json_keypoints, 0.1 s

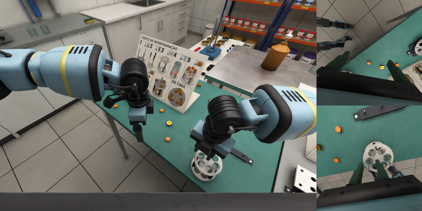R 326 -155 103, 1 1 -100, -65 -76 -1, 36. L 411 59 150, 0 -1 -100, 100 -1 0, 110. Base. Head 0 47. Camera 121 0 561, 68 0 -73, 0 -100 0
{"right": {"points": [325.1, -155.9, 222.9, 344.3, -133.6, 103.2, 308.0, -176.5, 102.6]}, "left": {"points": [410.7, 60.1, 269.7, 476.0, 58.5, 149.9, 346.0, 59.8, 149.6]}, "base": [0.0, 0.0, 0.000], "head": [0.001, 0.821]}

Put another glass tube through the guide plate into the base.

{"right": {"points": [336.3, -170.7, 246.9, 355.3, -148.5, 127.2, 319.0, -191.5, 126.7]}, "left": {"points": [410.5, 60.3, 269.9, 475.8, 58.6, 150.0, 345.8, 59.9, 149.7]}, "base": [0.0, 0.1, 0.000]}
